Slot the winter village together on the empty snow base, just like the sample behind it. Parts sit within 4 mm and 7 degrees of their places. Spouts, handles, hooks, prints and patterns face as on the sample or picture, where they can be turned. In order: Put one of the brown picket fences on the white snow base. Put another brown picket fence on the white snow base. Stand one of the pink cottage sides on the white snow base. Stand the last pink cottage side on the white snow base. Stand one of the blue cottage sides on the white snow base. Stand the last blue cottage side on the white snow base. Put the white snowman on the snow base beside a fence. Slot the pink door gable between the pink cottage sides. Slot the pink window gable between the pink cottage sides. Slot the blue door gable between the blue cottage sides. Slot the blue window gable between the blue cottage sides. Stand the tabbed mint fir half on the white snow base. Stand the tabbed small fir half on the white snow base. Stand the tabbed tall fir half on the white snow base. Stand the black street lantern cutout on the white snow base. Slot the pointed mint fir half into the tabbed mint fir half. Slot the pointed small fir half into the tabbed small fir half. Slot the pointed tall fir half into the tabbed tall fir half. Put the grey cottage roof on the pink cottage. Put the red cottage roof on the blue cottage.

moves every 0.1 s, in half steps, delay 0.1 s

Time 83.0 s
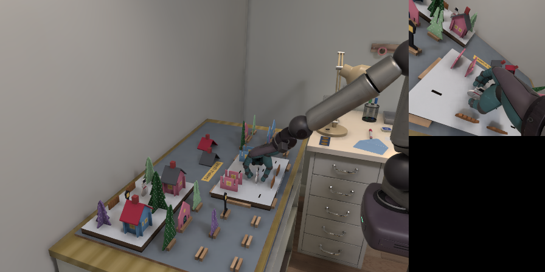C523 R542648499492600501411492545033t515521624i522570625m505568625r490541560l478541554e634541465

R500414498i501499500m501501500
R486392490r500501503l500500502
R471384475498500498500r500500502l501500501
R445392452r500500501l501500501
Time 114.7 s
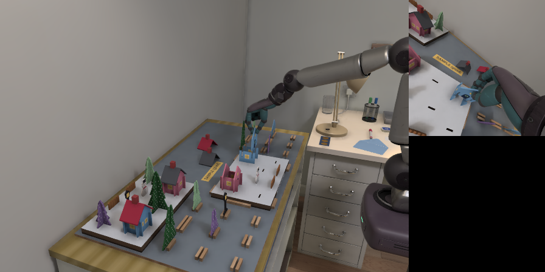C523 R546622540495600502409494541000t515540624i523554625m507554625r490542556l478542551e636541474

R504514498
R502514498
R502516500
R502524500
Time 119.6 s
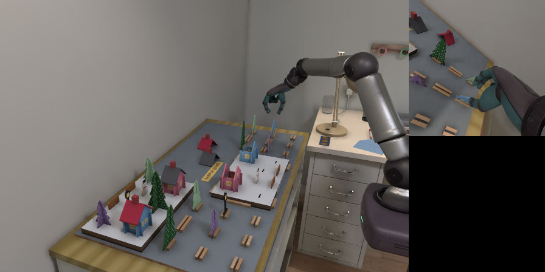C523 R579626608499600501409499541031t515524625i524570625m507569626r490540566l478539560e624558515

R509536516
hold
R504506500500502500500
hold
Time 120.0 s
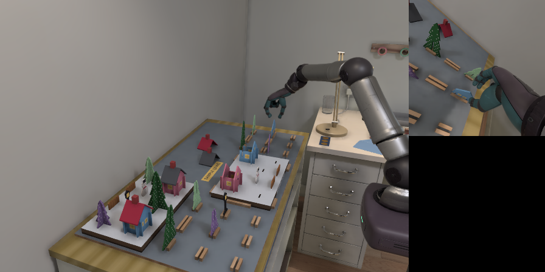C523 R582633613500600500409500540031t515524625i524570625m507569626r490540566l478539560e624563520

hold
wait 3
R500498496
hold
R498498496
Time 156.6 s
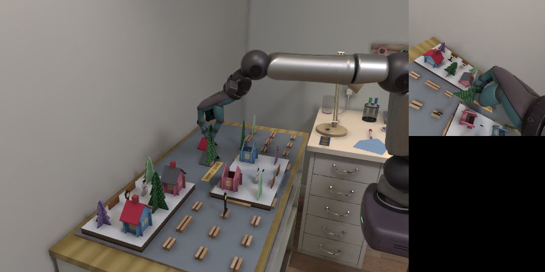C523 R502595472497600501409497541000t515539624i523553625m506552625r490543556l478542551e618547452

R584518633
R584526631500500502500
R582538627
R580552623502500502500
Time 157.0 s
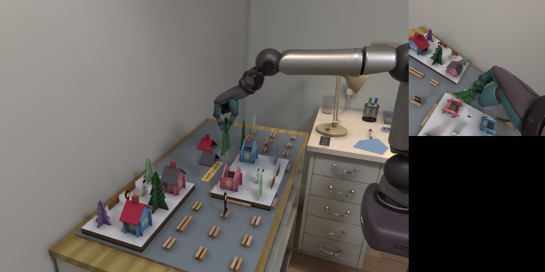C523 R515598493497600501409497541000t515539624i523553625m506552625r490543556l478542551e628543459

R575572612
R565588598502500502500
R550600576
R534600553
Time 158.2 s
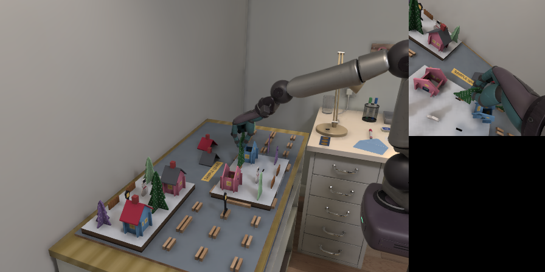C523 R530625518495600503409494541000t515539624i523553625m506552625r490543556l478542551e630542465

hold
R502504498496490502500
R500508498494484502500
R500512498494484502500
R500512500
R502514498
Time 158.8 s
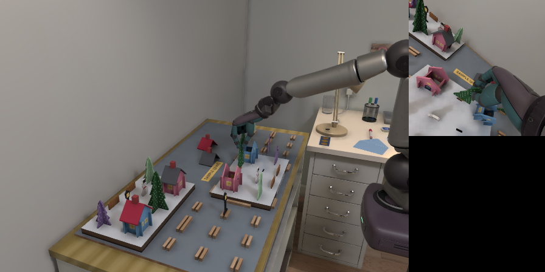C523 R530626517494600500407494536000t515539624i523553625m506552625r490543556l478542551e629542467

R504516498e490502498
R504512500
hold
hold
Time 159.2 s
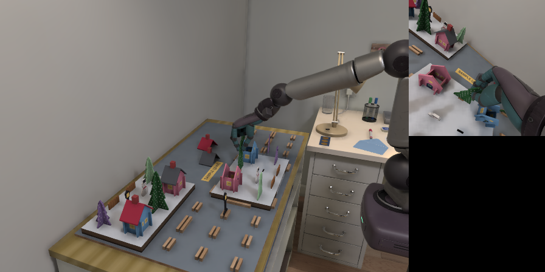C523 R530629517494600500406494534000t515539624i523553625m506552625r490543556l478542551e628542467

hold
hold
R502508500
R502514500
R502522500
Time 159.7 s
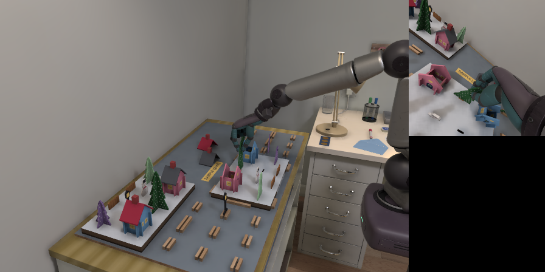C523 R530630517494600500406494534000t515539624i523553625m506552625r490543556l478542551e628542467

R502524500t500515495m499493497
R502520500
hold
R504512500
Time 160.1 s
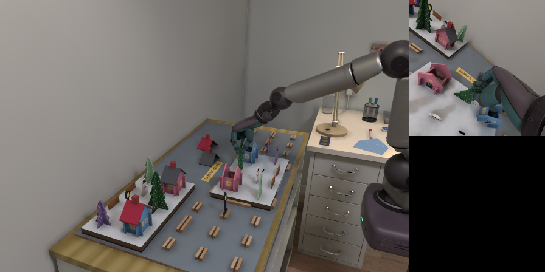C523 R530632517493600500406494534000t514539624i523553625m505552625r490543556l478542551e626543468

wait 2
R504506500t500507497i500496498m500496498
R504502500t500499500i500499500m500499500
R504500500t500498500i500502500m500502500
R502496500t500496500i500504500m500505500
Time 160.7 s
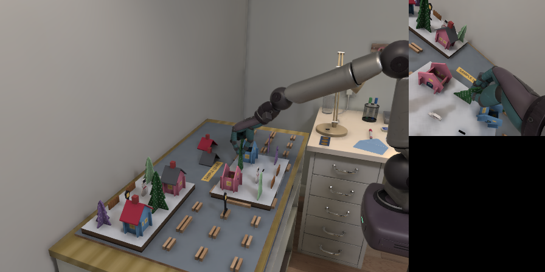C523 R530632517494600500406494534001t515538624i523554626m505553625r490543556l478542551e626543468

R502482500t500490500i501510500m500513500r500499502l500499501
R502468500t500482500i500516500m500519500r501497503l501498505
R502450500t500487500i500515500m501514500r500498506l500499504
R502438500i500509500r500499504l501498504
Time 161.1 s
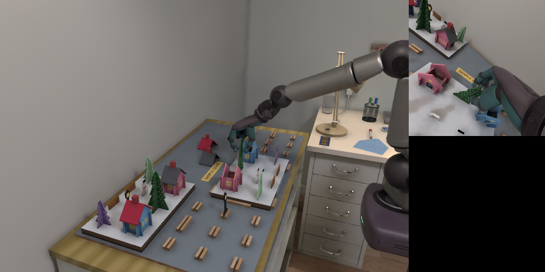C523 R530630517494600500406494534028t514525624i524567626m505568625r490540558l478540553e627543468

R502436502r500500503l500499504
R502446502r500500502l501499504
R502464500r500500502l500501503
Rr500500502l501500502
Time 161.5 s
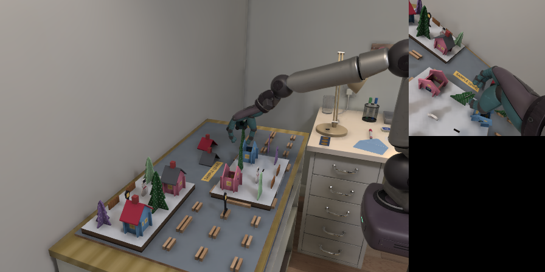C523 R530621517494600500406494534036t514521624i524572625m506572625r490540563l479539558e630542467

Rr500500502
Rr500500502
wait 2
Rt501499500i500502500
Rt500492502i498510502m499492496
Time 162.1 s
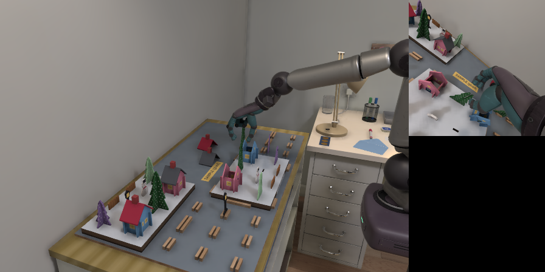C523 R530619517494600500406494534036t514521624i524572625m506572625r490540566l479539560e631542467

Rt500481502i496521502m499476477
Rt500473499i494525499m500474462
Rt500475497i494522496m500482458
Rt501484497i498513496m500496476
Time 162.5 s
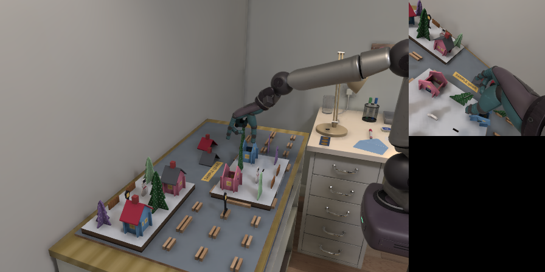C523 R530619517494600500406494534057t515499625i519596627m505546595r490540566l479539560e631542467

Ri497506498m501499488
Rm501500495
hold
hold
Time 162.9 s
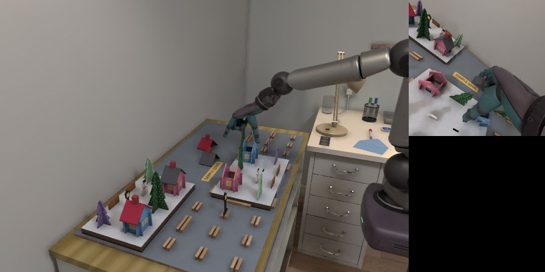C523 R530619517494600500406494534072t515488623i515606624m506544575r490540566l479539560e631542467

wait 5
R498498486t500514502i500486502
R493498470500502500500t500517502i500484502
R486498446500502498500i500485501
R478498423t500510500i500490500
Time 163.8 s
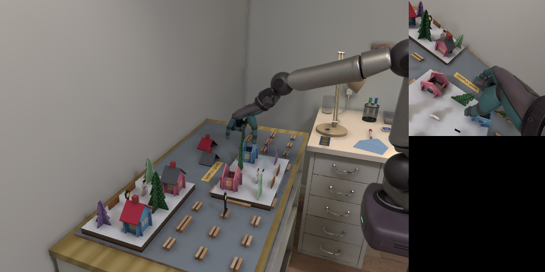C523 R529619515494600500406494535051t516501625i515591626m507544574r490540566l479539560e632542466

R471498401500502496500t500509499i500490499
R466498381500504496500t500510500i500490500
R462498369t500510500i500488500
R460500363500504498500t500510500i500489500
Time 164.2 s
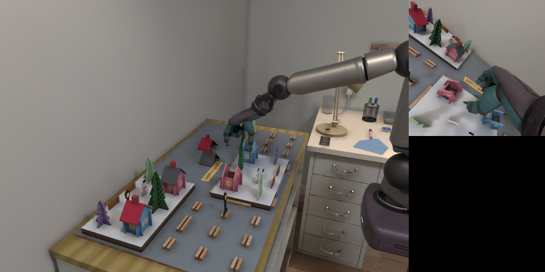C523 R524619500496600500407497536034t516513625i515579625m507544574r490540566l479539560e632541463

R458502361500504498500t500509500i500495500e481508453
R460508361500504498500t499499499i500497499
R460520365500504498500t500504499i501492499m500500498r500500499l500501499
R462532371500504498500t500501500i500499500m499500500r500500501
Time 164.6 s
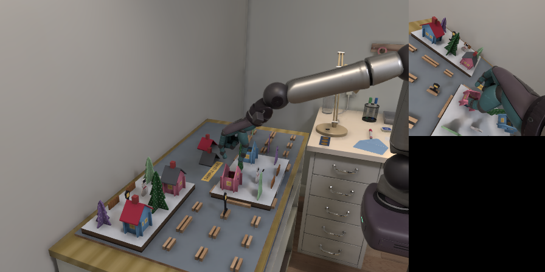C523 R518620478497600500407498538023t515520624i515571625m507544574r490540566l479539560e630542457

R469548391t500507499i500495499m500500499r500500499
R477558415500504498500t499502500i499503500m500500501r500500501l500500501
R486560446t500503500i500497500l500499500
R493554468500502496500t500498501i500503501l500500501
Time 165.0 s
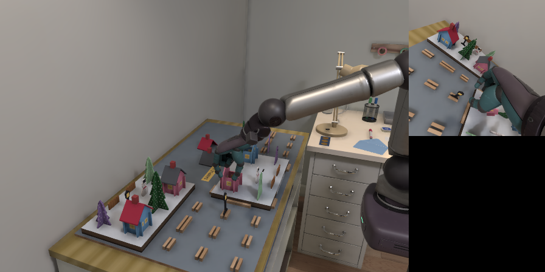C523 R513627461499600500408499540016t515524624i515567625m507544574r490540566l479539559e624545448

R498536486498502498500t500504500i500496500m500500499r500500499l500500499
R500520494t500499500i500503500m499500500r500501500l501500500
hold
R502502500500500500500t500498500m500500501r500500501l500500501
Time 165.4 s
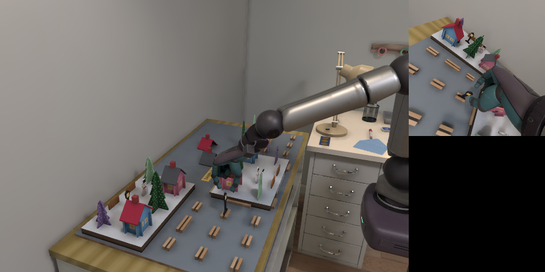C523 R512633459500600500409500541016t515525624i516567625m506544574r490540566l479539559e620548445

hold
hold
R502514500t500505500i499496500
R500530498
R500538498t500505500
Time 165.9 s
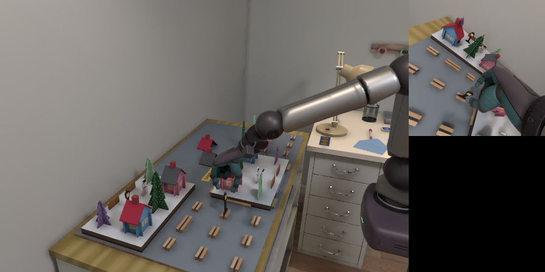C523 R512634458500600500409500541017t515525624i515569625m506544574r490540566l478539560e620548445

R500534500t500504500i500496500
R502522502t500504500i500496500
Ri501495500
Rt500504500i501495500
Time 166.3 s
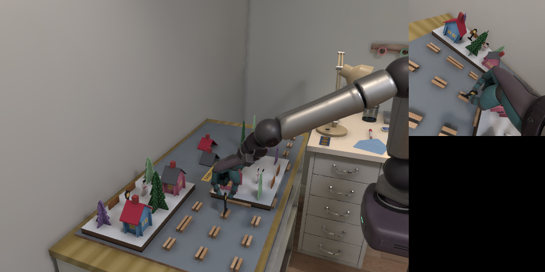C523 R511639458500600500409500541008t515531624i515564625m506544574r490540566l478539560e618549443

Rt500504500i501495500
Rt500504500i500496500
Rt500504500i500495500
Rt500504500i500495500
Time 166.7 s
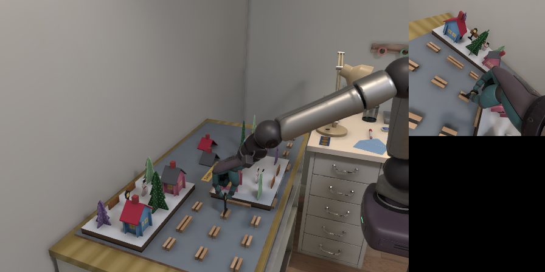C523 R511640458500600500409500541001t515535624i516559625m506544574r490540566l478539560e617549443

Rt500504500i501495500
Rt500504500i501495500
Rt500502499i501497499r500500499
Rt500506498i501493497m500500498r500500498l501500498
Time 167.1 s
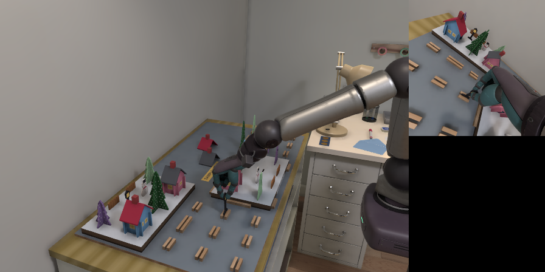C523 R511640458500600500409500541000t515538625i516555626m506544574r490540566l478539560e617549443

R504496500t500508497i501491496m500500497r500500497l501500497
R504484502t501510496i501495497m500500497r500500497
R504466504t501510497i501496498m500500497r500500497l501500497
R506442506500502500500m500500497r500500497
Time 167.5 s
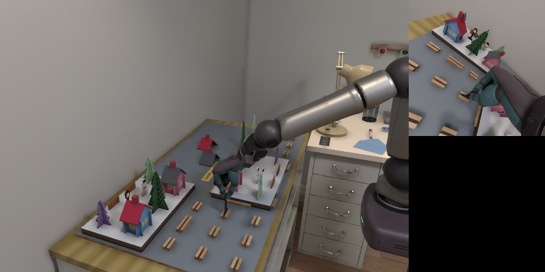C523 R512639458500600500409500541000t515537625i517551625m506544572r490540564l479539557e618549443

R508422510i500497498m500500497r500500497l500500498
R519406525500504502500i500497498m500500497r500500497l500500498
R533398545500504502500
R550404570500504502500t502510497i501497498m500500497r500501497l500501498
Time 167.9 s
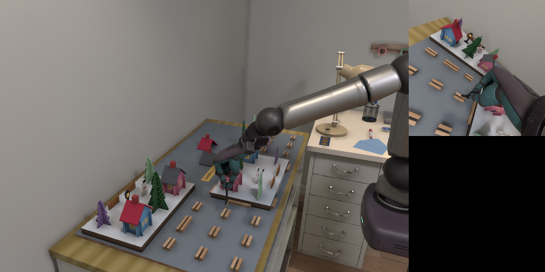C523 R512630460500600500409500542000t515537625i517551625m506544568r490540560l479539555e622547446

R561418590500504502500
R573440606502504500500i501497498m500500497l500501498
R576456614502504500500
R580474621502504500500i500497498m500501498r499501499l500501499
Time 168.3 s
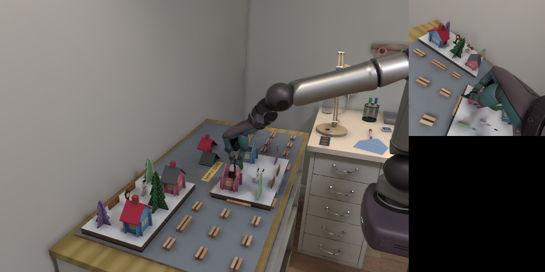C523 R520616472499600500410499543000t515537625i517551625m506544565r491541558l479540553e633542454

R582486621500504502500
R582496621500504502500
R584502623500504502500i501497498r500502499l500501499
R582514621502504500500
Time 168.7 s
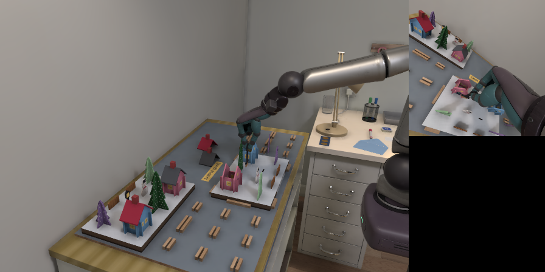C523 R532613490498600501411498545000t515537625i517551625m506545563r490541557l478541552e644540463

R580524619502506500500
R577542612
R569558602500504502500
R557572582500504502500
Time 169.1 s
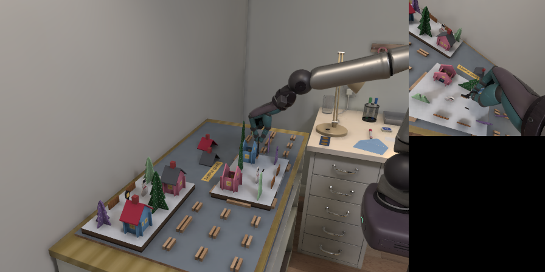C523 R544616509498600501412497548000t515537625i517551625m506545563r490543556l478542551e650540467

R542578559502504502500
R525572535502506502500
R513560518
R508540508
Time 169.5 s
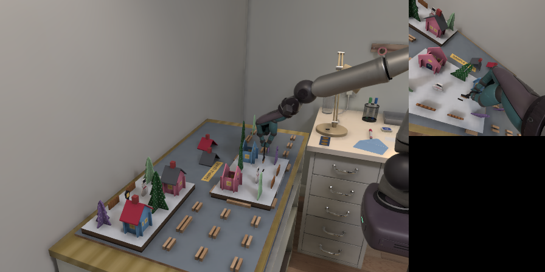C523 R552627519497600501413497549000t515537625i517551625m506545563r490543556l478542551e647540466

R504522504t503510497i500497498
hold
hold
hold
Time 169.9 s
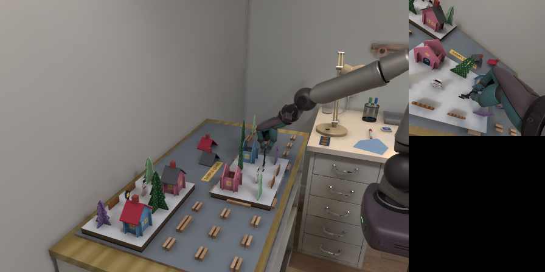C523 R552633520497600502414496550000t516537625i517551625m506545563r490543556l478542551e644540465

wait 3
R500498498
hold
hold
R500500500
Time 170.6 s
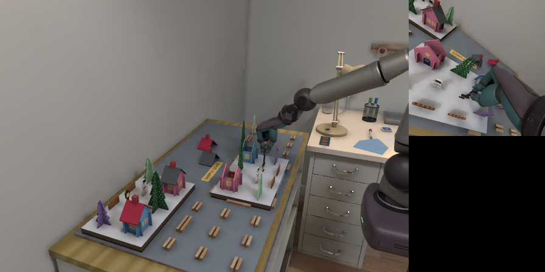C523 R552633520497600502414496550000t516537625i517551625m506545563r490543556l478542551e644540465

Ri500498498
hold
hold
R502502500498494498500e488502492
R500506500498490496500e480502491
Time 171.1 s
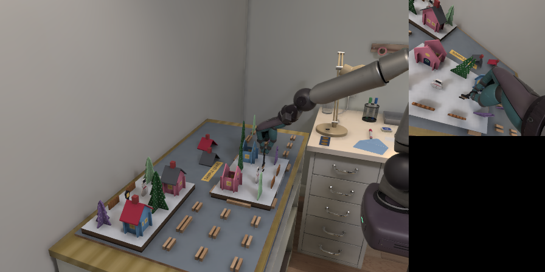C523 R552633520497600502414496550000t516537625i517551625m506545563r490543556l478542551e643540465

R500510500498490496500
R500512500
R502514500
R502516500
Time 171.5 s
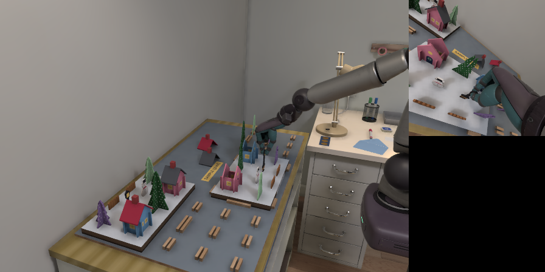C523 R552634520498600501412498547000t516537625i517551625m506545563r490543556l478542551e641540464

hold
hold
R502502500
hold
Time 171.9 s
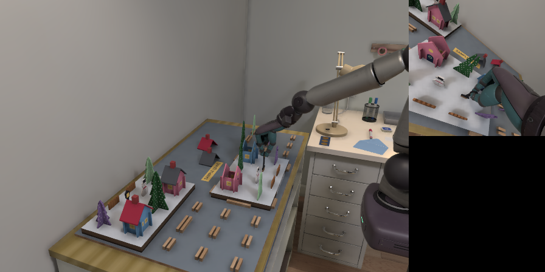C523 R552636520499600501411498546000t516537625i517551625m506545563r490543556l478542551e639540463

hold
R502512500
R502522500
R504522500
hold
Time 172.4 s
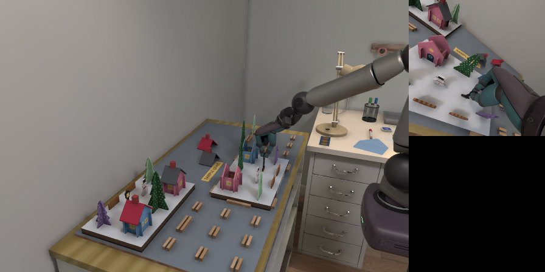C523 R552637520498600501411498546000t516537625i517551625m506545563r490543556l478542551e638540463

hold
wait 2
R502502500t501505498i500499499
Rt499500500i500501500
R502500500t500498500i500502501
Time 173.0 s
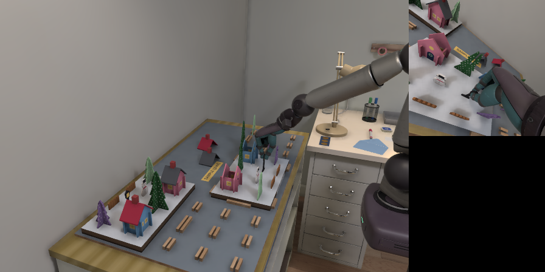C523 R552639520498600501411498546000t516537625i517551625m506545563r490543556l478542551e637541463

R502496500t500496500i499505501
R502482500t500491500i498514501m500499503r500499502l500499501
R502464502500502500500t500478499i497531499m500500506r500500504l501497503
R506446508500512500500t500476499i499527499m500500506r500499504l500498504
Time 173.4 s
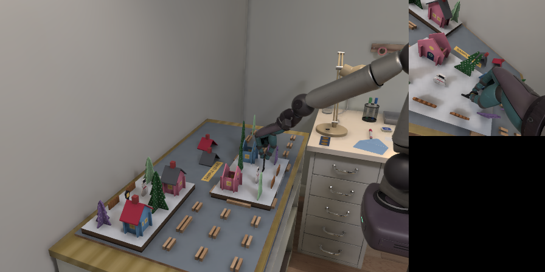C523 R552638520499600501411498546003t516532625i516555627m506545564r490543556l478542551e638541463

R507434520500526500500t500486499i500519498m500500503r500498506l501499506
R515436538500540500500i501506500m500499505r500498505l501499505
R518446557500548500500m500499505r500499504
R524460571500552500500l500500502
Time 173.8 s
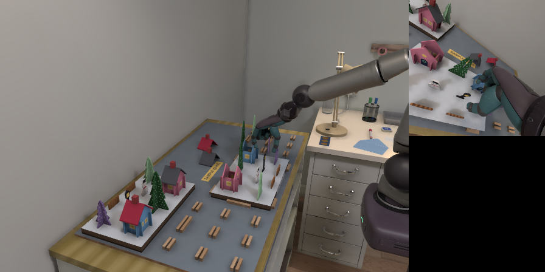C523 R553630522499600500417499555037t516511624i515582625m506544570r490541563l479539557e643540464

R526470579500552500500r500500502
R527480581500552500500l500500501
R527486583500552500500e433510468
R527492583500552498500e421516468
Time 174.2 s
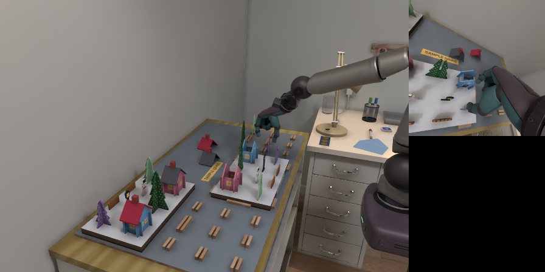C523 R556624533499600500435499576037t516511624i515582626m506543574r490540566l479539559e641540462

R529494583500554498500e411520471
R527498585500554500500e409524479
R529500585500552500500e404528487
R529504585500552500500e402532497
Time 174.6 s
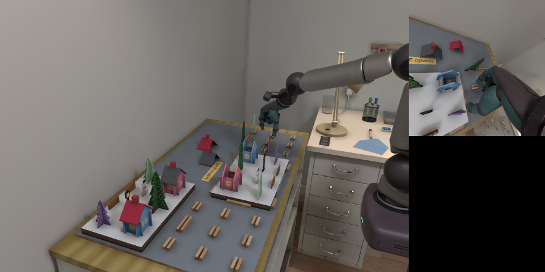C523 R560623546500600500459500591037t516511624i515582626m506543574r490540566l479539559e628543458

R529508585500552500500
R527514583500552500500
R527520581500552500500
R526530575500552500500
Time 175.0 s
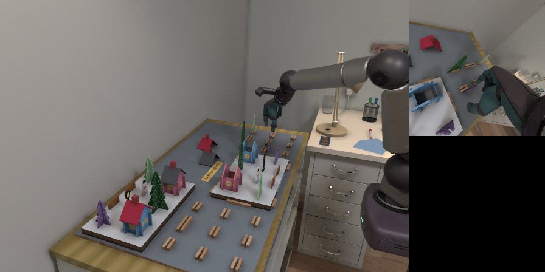C523 R564624559500600500485500599037t516511624i515582626m506543574r490540566l479539559e613548458

R526540569500552500500
R520548553500552500500
R515548534500550500500
R507536518500536500500
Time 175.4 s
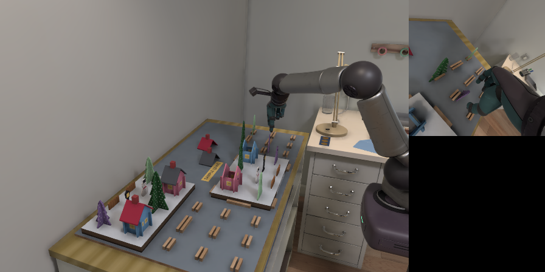C523 R568630570500600500513500599037t516511624i515582626m506543574r490540566l479539559e598556462

hold
hold
R504502500500504500500
hold
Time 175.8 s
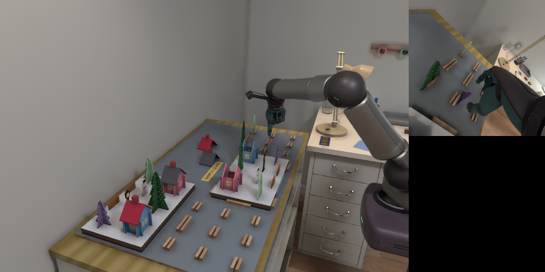C523 R568634572500600500529500596037t516511624i515582626m506543574r490540566l479539559e592562464

hold
R498514496t500505501i500496500
R496530494502498498500
R496544494i500495499
